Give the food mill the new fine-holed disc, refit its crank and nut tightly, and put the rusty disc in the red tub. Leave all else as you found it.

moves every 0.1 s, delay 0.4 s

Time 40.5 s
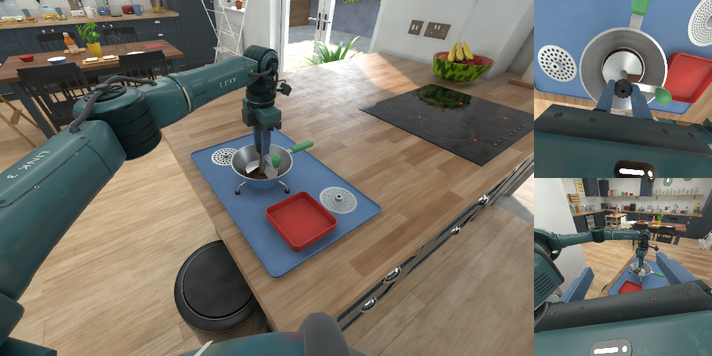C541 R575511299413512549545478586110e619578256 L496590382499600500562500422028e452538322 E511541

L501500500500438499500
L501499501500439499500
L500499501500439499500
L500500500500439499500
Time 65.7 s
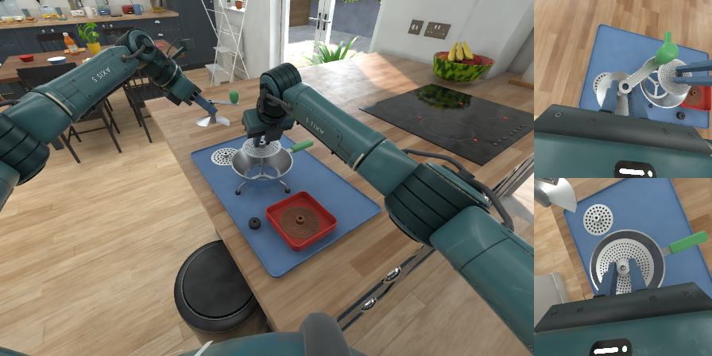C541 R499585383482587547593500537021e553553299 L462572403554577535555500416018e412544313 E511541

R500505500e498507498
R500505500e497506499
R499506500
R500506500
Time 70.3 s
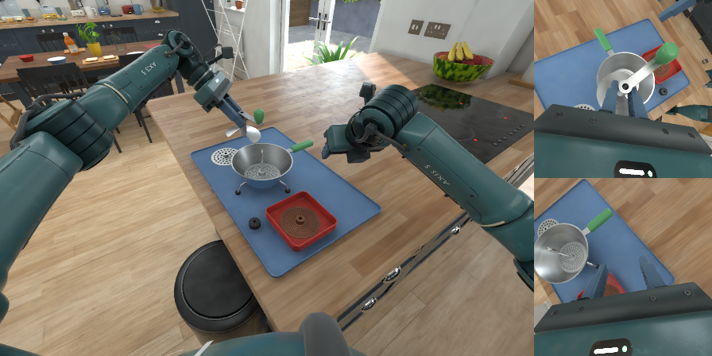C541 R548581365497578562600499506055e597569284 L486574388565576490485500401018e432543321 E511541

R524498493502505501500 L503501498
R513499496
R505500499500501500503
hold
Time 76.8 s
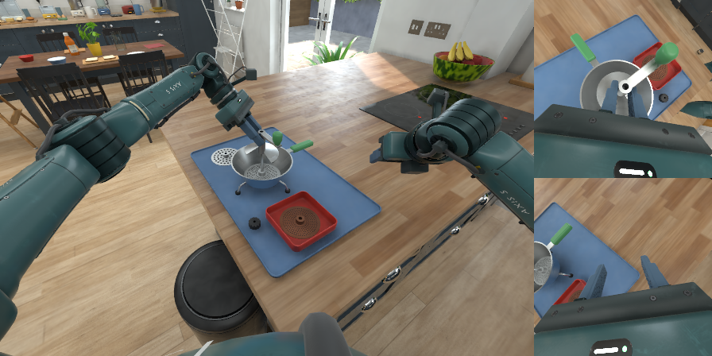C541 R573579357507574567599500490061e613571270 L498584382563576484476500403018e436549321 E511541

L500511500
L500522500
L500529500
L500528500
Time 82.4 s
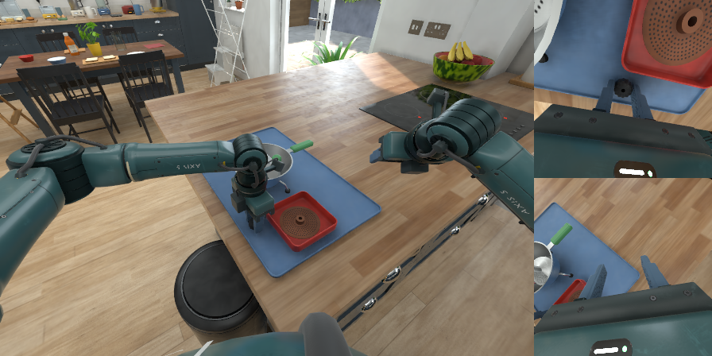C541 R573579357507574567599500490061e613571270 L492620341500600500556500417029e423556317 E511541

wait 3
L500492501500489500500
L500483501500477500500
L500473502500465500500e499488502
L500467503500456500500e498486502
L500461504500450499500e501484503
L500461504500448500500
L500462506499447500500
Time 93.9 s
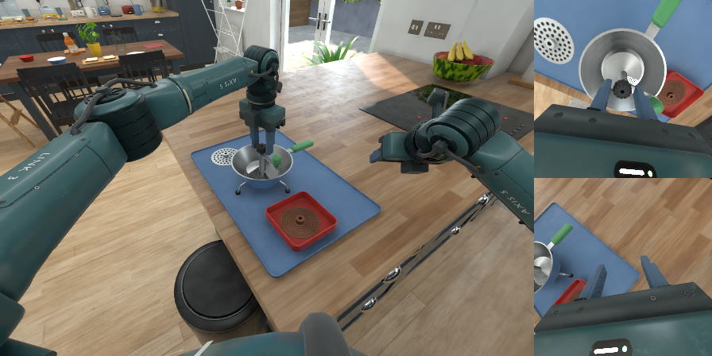C541 R573579357507574567599500490061e613571270 L496590382500600501584501445039e452539322 E511541

L500500500499438500500
L501500500499438500500
Re500500500 L501500500500438500500e502504500
L500500499500438500500
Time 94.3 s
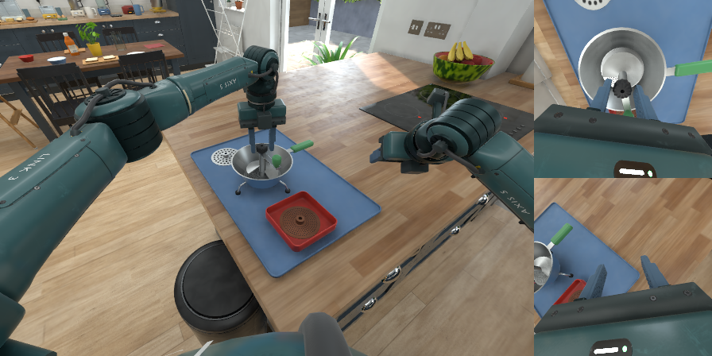C541 R573579357507574567599500490061e613571270 L496590382500600501595500532039e452539322 E511541

L499500500500438500500
L500500500500438500500
L501500500500442500484
L500500499500463500500
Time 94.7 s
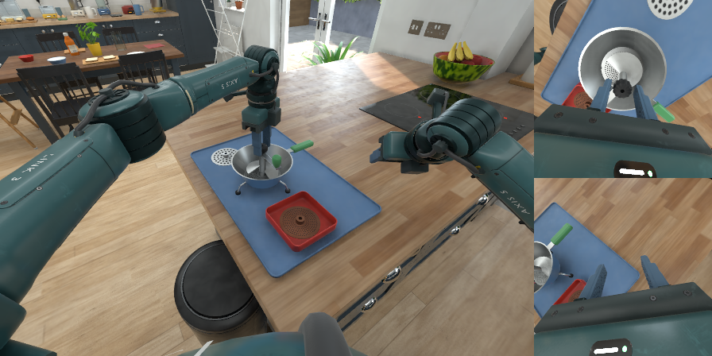C541 R573579357507574567599500490061e613571270 L496590382499600500535500594039e453540322 E511541

L500500500499485500500
hold
L500500500500504500500
L500500500500525500493
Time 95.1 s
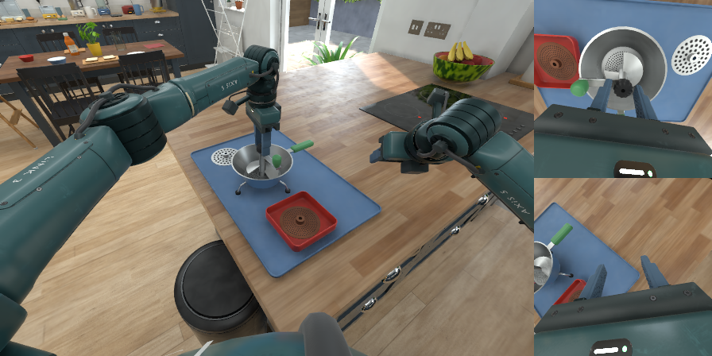C541 R573579357507574567599500490061e613571270 L496590382499600500451500587034e453541322 E511541

L500500500500548500504
L500501500500559500500
L499501500500562500500
L499501500500562500500
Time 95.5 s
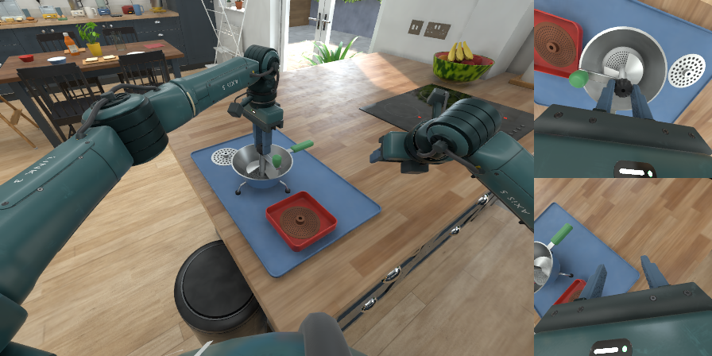C541 R573579357507574567599500490061e613571270 L496590382499600500441500581029e453541322 E511541

L500501501500562500500
L500501501500562500500
L500501501501563500500
L500501501501562500500
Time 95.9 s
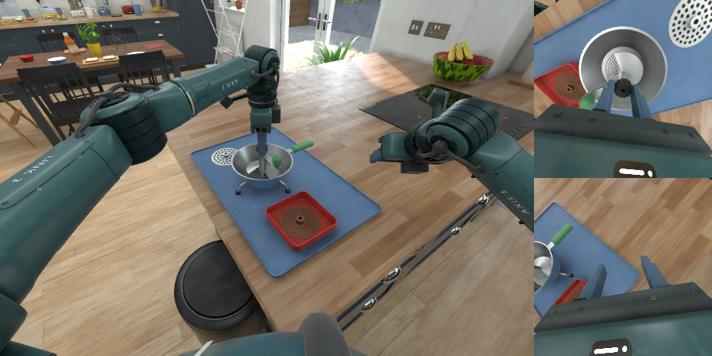C541 R573579357507574567599500490061e613571270 L496590382499600500514500599028e453540322 E511541

L500501501500562500500
L500501502500562500500
L501501502501563500500
L501501501501562500500
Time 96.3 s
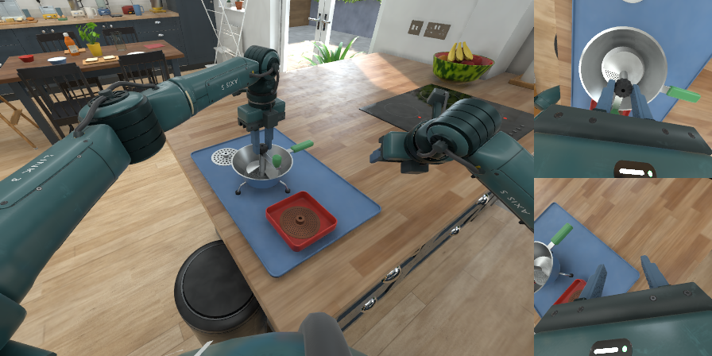C541 R573579358507574567599500490061e613571270 L496590382499600500586501551028e452540322 E511541

L501501501500562499500
L501501501500562499500
L501501501501562500500
L501501501501562500500
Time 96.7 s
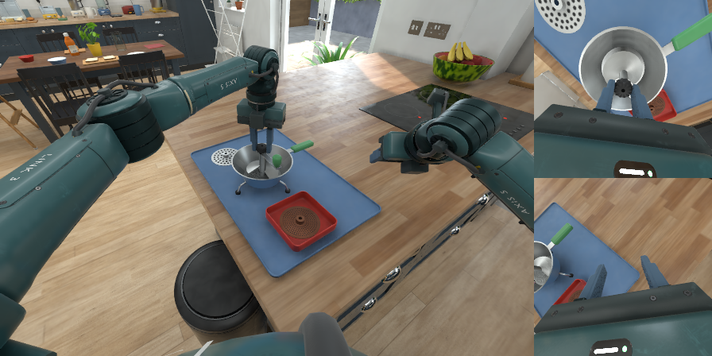C541 R573579358507574567599500490061e613571270 L496590382499600500594501466028e452540323 E511541

L502501500501562500500
L502501500500563500500
L502501499500563500500
L502501499500563500500
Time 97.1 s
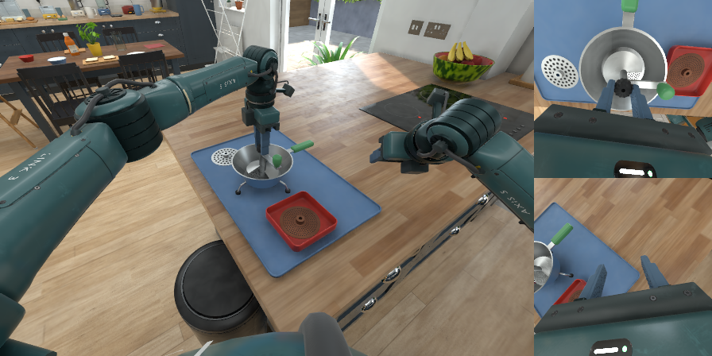C541 R573579357507574567599500490061e613571270 L496590382500600500532500405028e452539322 E511541

L502501499500562500500
L501501499500563500500
L501501498500562500500
L501501498500562500500
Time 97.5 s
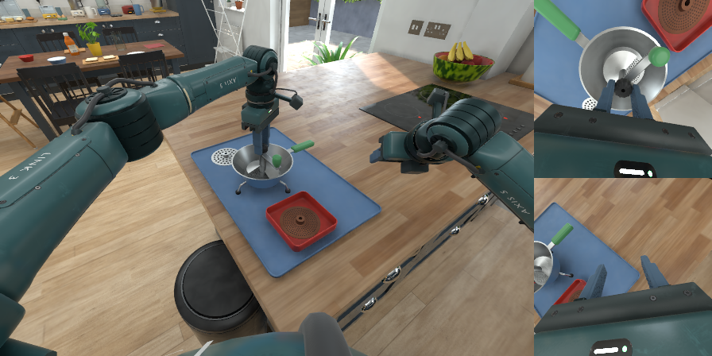C541 R573579357507574567599500490061e613571270 L496590383500600500447500415028e452539322 E511541

L501501499499558500510
L501501499499538500500
L500501499500515500500
hold
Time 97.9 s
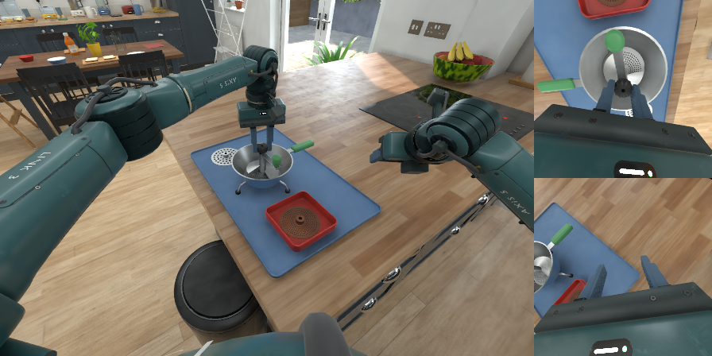C541 R573579357507574567599500490061e613571270 L496590383500600500401500488028e452539322 E511541

hold
hold
L501500500500475500500
L501500500500451499500
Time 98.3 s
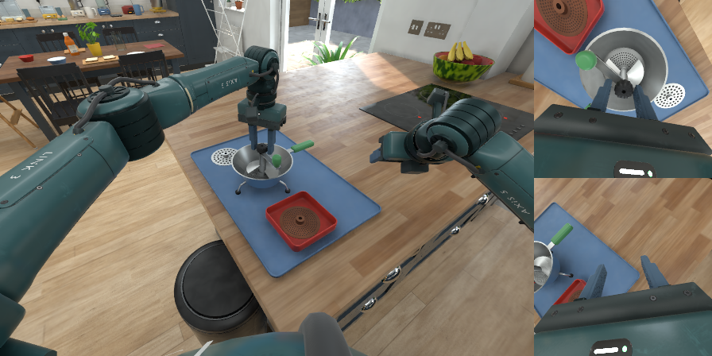C541 R573579357507574567599500490061e613571270 L496591382500600499410500543038e453539322 E511541

L500500500500439499500
L500500500500438500500
L500500500499437500500
L500500500500437500500
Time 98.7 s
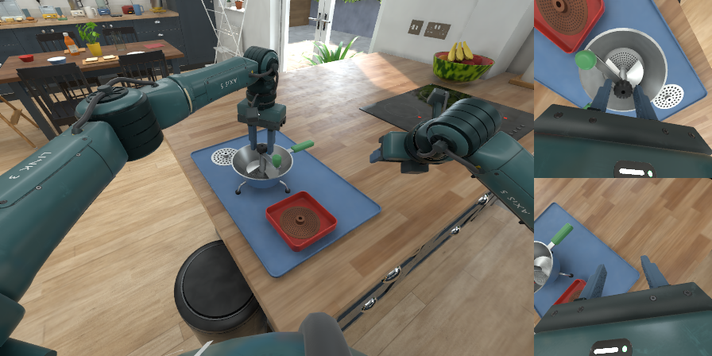C541 R573579357507574567599500490061e613571270 L496591382500600500405500532038e452539322 E511541

L500500500500438500500
L500500500500438500500
L500500500500438499500
L500500500500438500500
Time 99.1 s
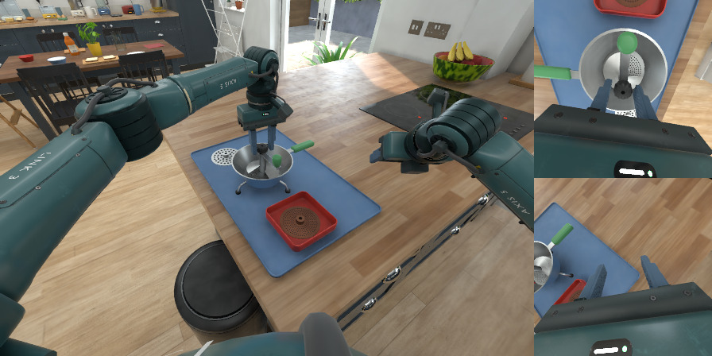C541 R573579357507574567599500490061e613571270 L496591382500600500415500447038e452539322 E511541

L499500501500438500500
L500499500500438500500
L500499500500438500500
L500500500500438500500
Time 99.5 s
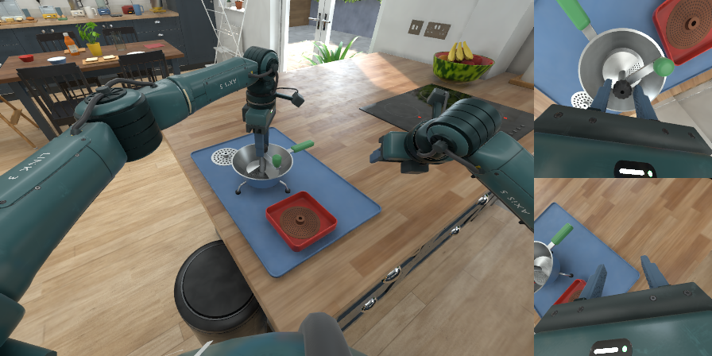C541 R573579357507574567599500490061e613571270 L496591382500600500488500401038e452539322 E511541

L500500500500437500500
L500500500500438500500
L500500500500438500500
L500500500500438500500
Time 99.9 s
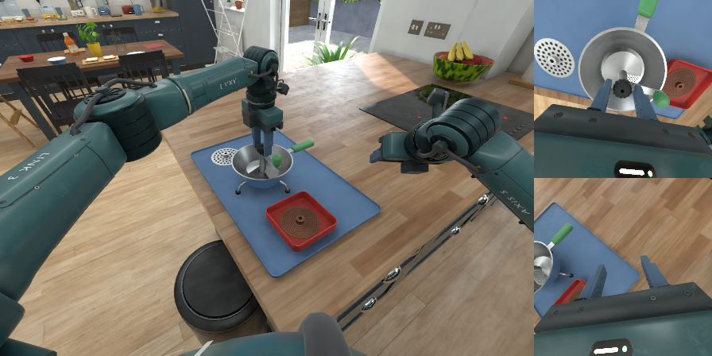C541 R573579357507574567599500490061e613571270 L496591382500600501570500428038e452539322 E511541

Re500500500 L500500500500438500500e501505500
L500500500500438500500
L500501500500438500500
L500500500500439500500
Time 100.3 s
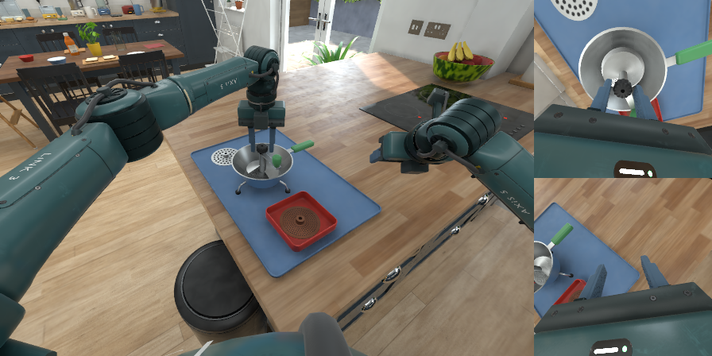C541 R573579357507574567599500490061e613571270 L496591382500600500600500510038e452539322 E511541

L500500500500438500500
L500500500500438500500
L500501499500437499500
L500500499500442499484
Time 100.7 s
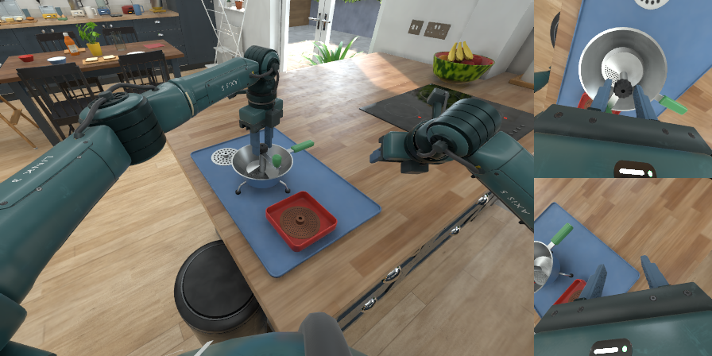C541 R573579357507574567599500490061e613571270 L496591382499600500555500583038e453541322 E511541

L500500500499463500500
L500500500499485500500
hold
L501500500500504500500
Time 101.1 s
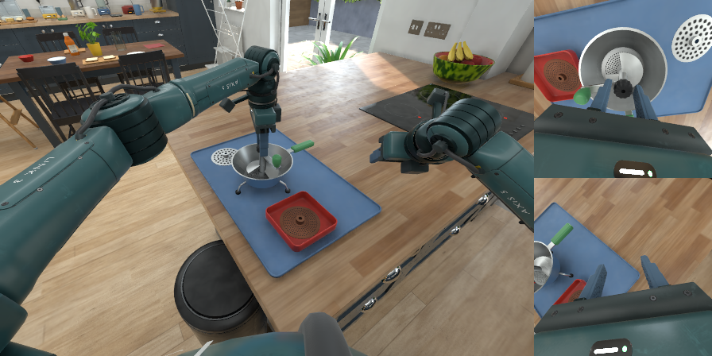C541 R573579357507574567599500490061e613571270 L496591382499600500469500595038e453541322 E511541

L501500500500525500493
L501500500500548500504
L500500500500560500500
L500500500500562500500
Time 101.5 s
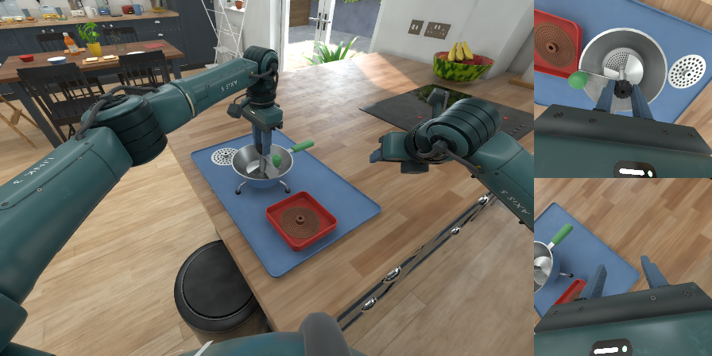C541 R573579357507574567599500490061e613571270 L496591382500600499440500580029e453541322 E511541

L501500500500562500500
L501500500500563500500
L501500499500562500500
L501500499500562500500
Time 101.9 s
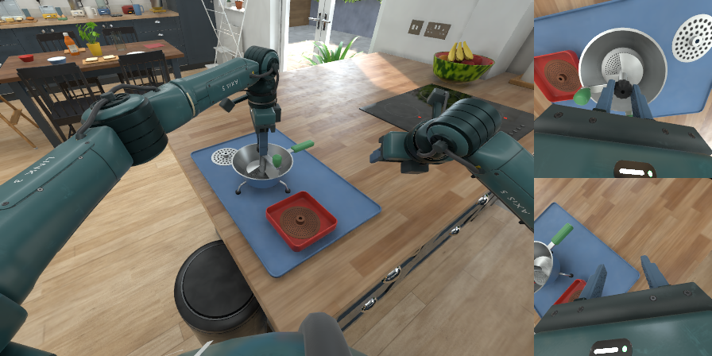C541 R573579357507574567599500490061e613571270 L496591382499600499492500600029e453541322 E511541

L501500500500562500500
L501500500500563500500
L501500500501562499500
L500500500500562499500
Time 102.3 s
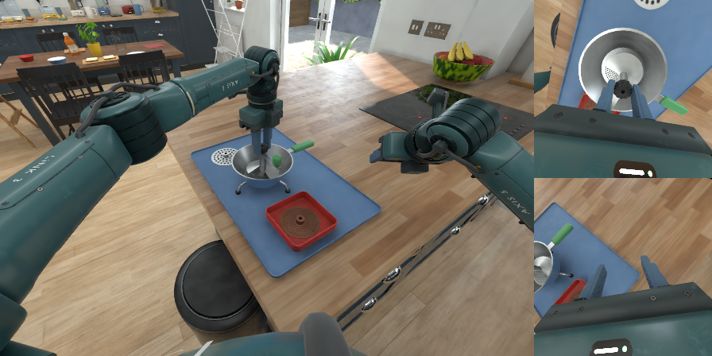C541 R573579357507574567599500490061e613571270 L496591382499600500572501569029e453540322 E511541

L501500500500562500500
L500500500500562500500
L500500500500563500500
L500500500500562500500
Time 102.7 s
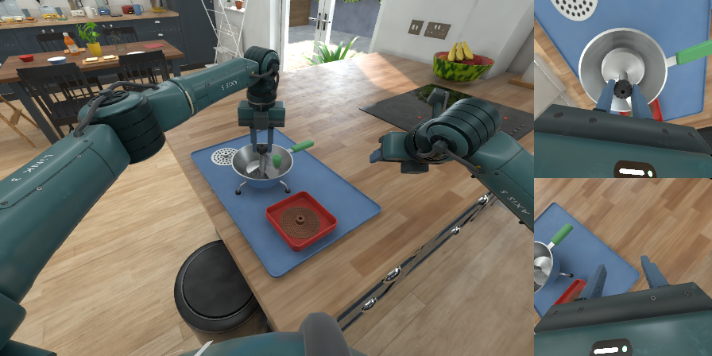C541 R573579357507574567599500490061e613571270 L496591382499600500599501487029e452540322 E511541

L500500500500562500500
L500500500500562500500
L500500500500562500500
L500500500500562500500
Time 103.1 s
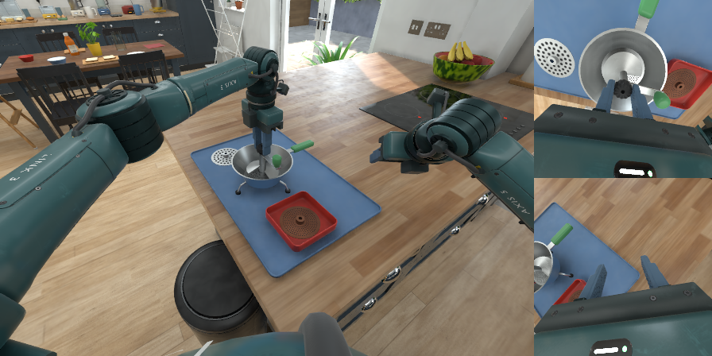C541 R573579357507574567599500490061e613571270 L496591382500600500552500415029e452540322 E511541

L500500500500562500500
L500500500500563500500
L500500500500562500500
L500500500500562500500
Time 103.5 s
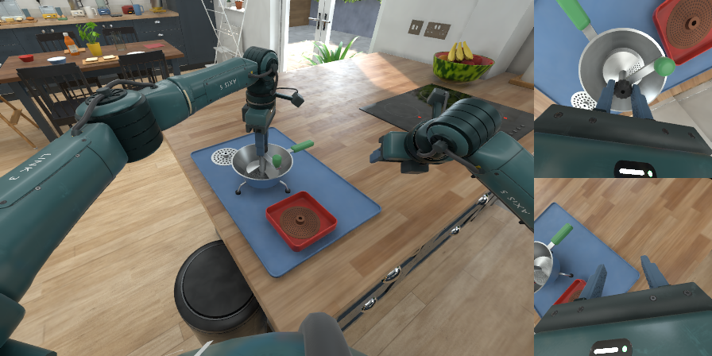C541 R573579357507574567599500490061e613571270 L496591382500600500466500406029e452539322 E511541

L500500500500562500500
L501500500500559500510
L501500500500538500500
L501500500500515500500
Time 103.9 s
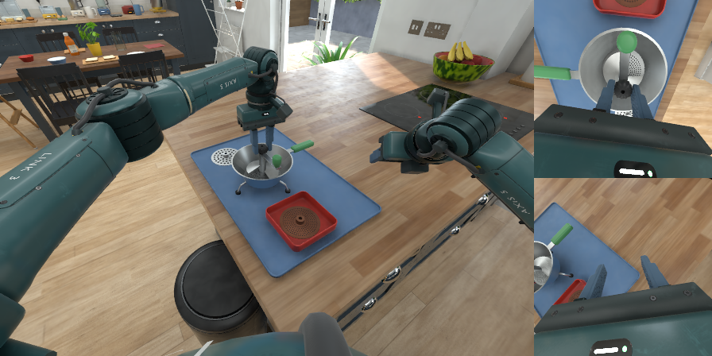C541 R573579357507574567599500490061e613571270 L496591382500600499406500467029e452539322 E511541

hold
hold
hold
L500501500500475500500
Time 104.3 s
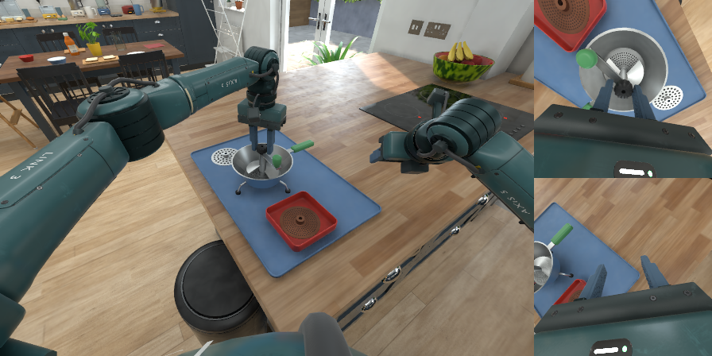C541 R573579357507574567599500490061e613571270 L496591382500600499409500541038e453539322 E511541

L500501500500450500500
L499500500500438500500
L500500500500438500500
L500500500500438499500
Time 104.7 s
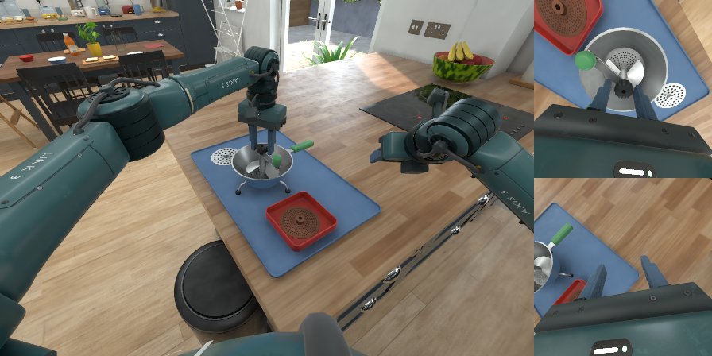C541 R573579357507574567599500490061e613571270 L496591382500600499409500541039e453539322 E511541

L500500500500438499500
L500500500500437500500
L500500501500438500500
L500500500500438500500
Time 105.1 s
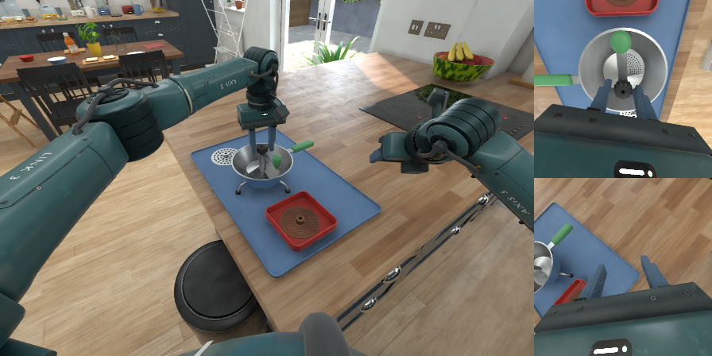C541 R573579357507574567599500490061e613571270 L496591382500600499410500457039e452539322 E511541

L500500500500437500500
L500500500500438500500
L500500500500438500500
L500500500500438500500
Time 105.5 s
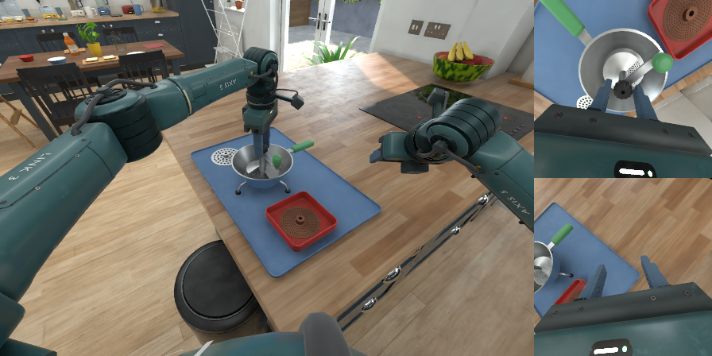C541 R573579357507574567599500490061e613571270 L496591382501600500477500403039e452539322 E511541

L499500500500438500500
L500500500500438500500
L500500500500438500500
L500500500500437500500
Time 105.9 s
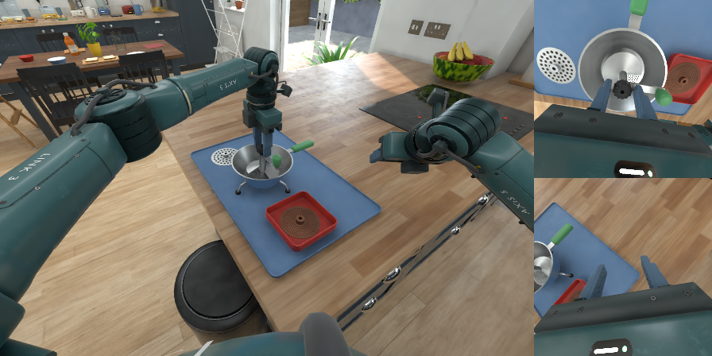C541 R573579357507574567599500490061e613571270 L496591382500600501561500421039e452539322 E511541

L500500500500437500500
L500500500500438500500
L500500500500438499500
L500500500500438499500
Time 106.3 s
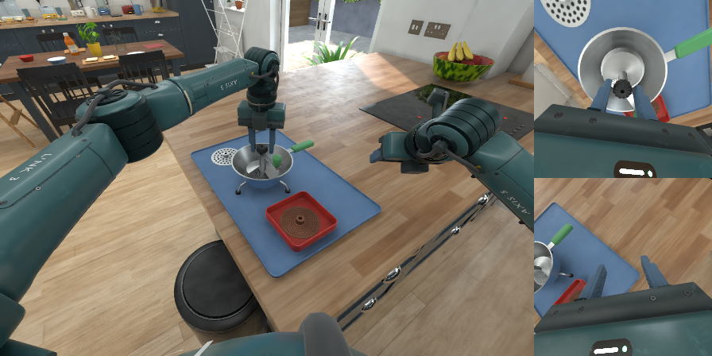C541 R573579357507574567599500490061e613571270 L496591382499600501600501499039e452539322 E511541

L500500500500438500500
L500500500499437500500
Re500500500 L500500500499438500500e502505500
L500500500500438500500
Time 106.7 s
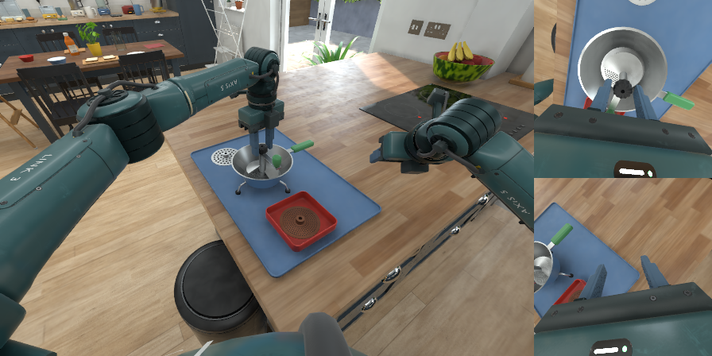C541 R573579357507574567599500490061e613571270 L496591382500600500564500577039e452540322 E511541

L500500500500442500484
L500499500500462500500
hold
L500500500500497500500
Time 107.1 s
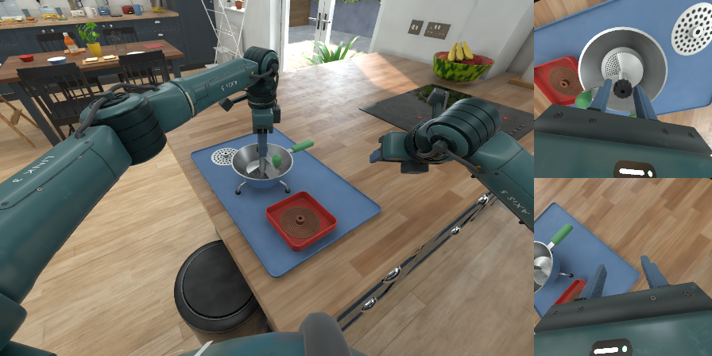C541 R573579357507574567599500490061e613571270 L496591382500600499480500598039e453540322 E511541

L500500500500504500500
L500500500500525500493
L500500500500548500504
L500500500500559500500
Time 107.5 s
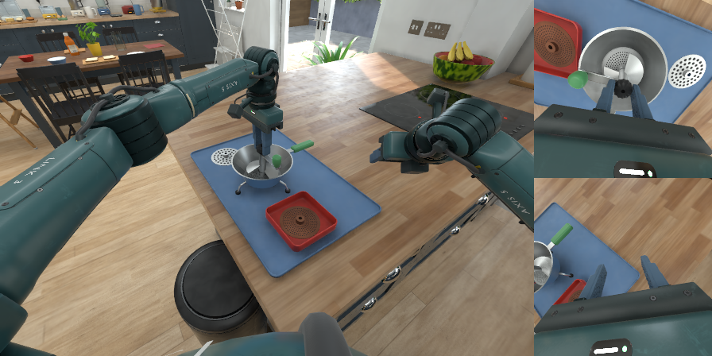C541 R573579357507574567599500490061e613571270 L496591382500600500440500580029e453541322 E511541

L500500500500561500500
L500500500500562500500
L500500500500563500500
L500500500500562500500
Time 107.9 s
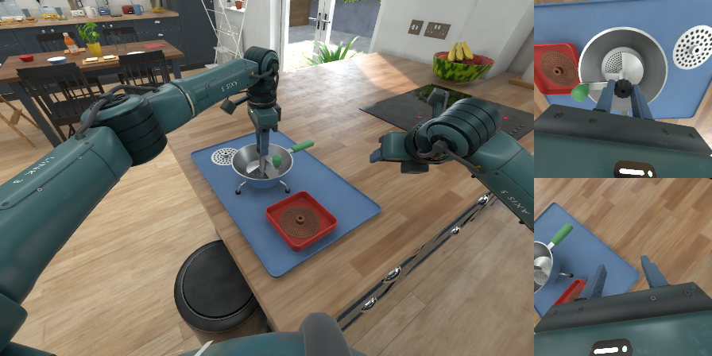C541 R573579357507574567599500490061e613571270 L496591382500600500480500598028e453541322 E511541

L500500500501562500500
L500501500501562500500
L500501501500563500500
L500501501500562500500
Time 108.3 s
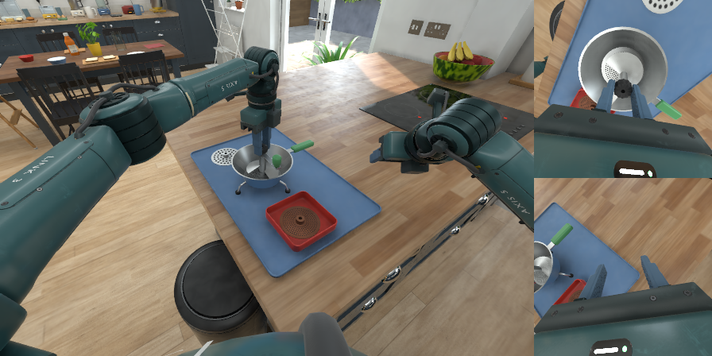C541 R573579357507574567599500490061e613571270 L496591382499600500564501577028e453540322 E511541

L500501501501562500500
L501501500501562500500
L501501500500562500500
L501501500500562500500
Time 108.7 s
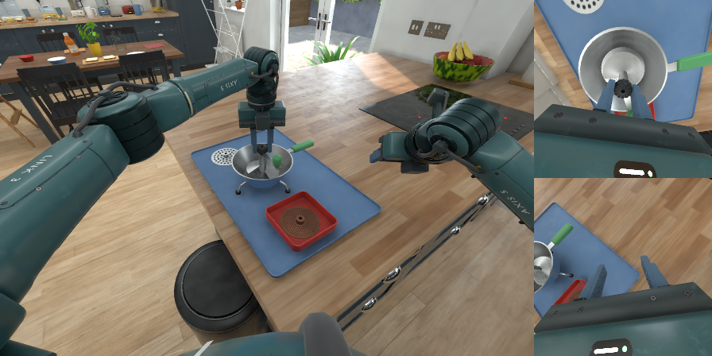C541 R573579358507574567599500490061e613571270 L496591382500600500600500499028e452540322 E511541

L501501500500563500500
L501501500500563500500
L501501500500562500500
L501501500500562500500
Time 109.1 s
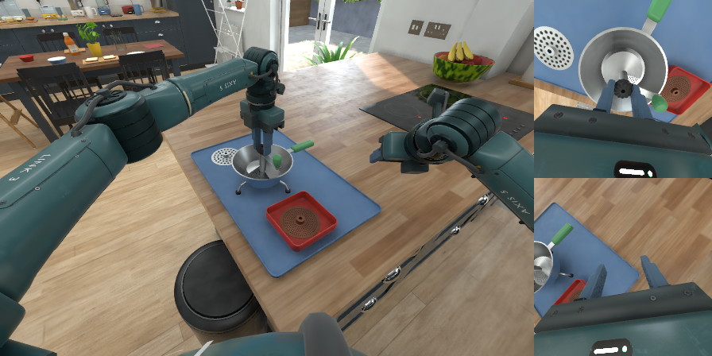C541 R573579357507574567599500490061e613571270 L496591382500600500562500422028e452540322 E511541

L501501500500562500500
L501501500500562500500
L501501500500563500500
L501501499500562500500
